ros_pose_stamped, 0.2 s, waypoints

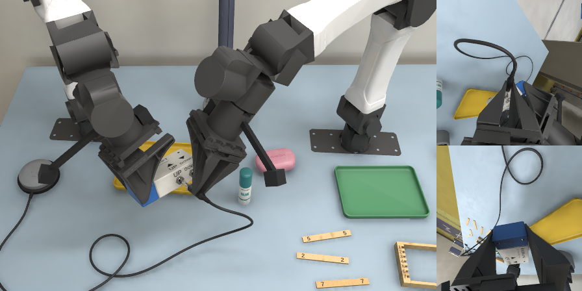R 320 -135 997, 15 41 -90, -69 -61 -39, 60. L 332 -21 1031, 33 -53 -78, 28 -73 62, 11. Camera 725 35 1606, -64 -4 -76, -6 100 0
right_pose: {position: {x: 0.3200, y: -0.1351, z: 0.9975}, orientation: {x: -0.897, y: 0.380, z: 0.013, w: 0.224}}
right_gripper: {position: 0.0597}
left_pose: {position: {x: 0.3323, y: -0.0210, z: 1.0312}, orientation: {x: 0.924, y: 0.190, z: 0.114, w: 0.312}}
left_gripper: {position: 0.0114}

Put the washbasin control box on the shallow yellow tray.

right_pose: {position: {x: 0.3198, y: -0.1349, z: 0.9975}, orientation: {x: -0.897, y: 0.380, z: 0.012, w: 0.224}}
right_gripper: {position: 0.0496}
left_pose: {position: {x: 0.3295, y: -0.0240, z: 1.0292}, orientation: {x: 0.924, y: 0.191, z: 0.116, w: 0.311}}
left_gripper: {position: 0.0013}
